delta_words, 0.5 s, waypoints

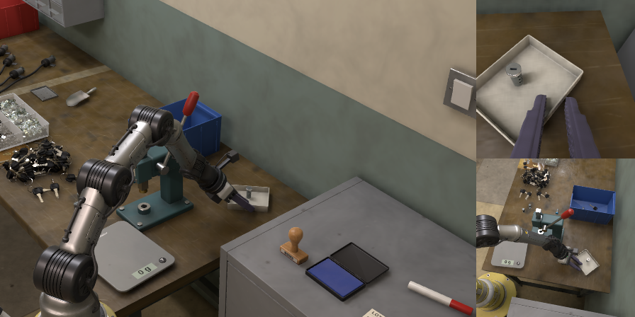R 63 1165 1561, 59 73 34, 49 0 -87, 20. Camera 1186, 2 55 84, 100 -3 0

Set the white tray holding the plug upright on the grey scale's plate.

R up 1 tipaway 0 close 6
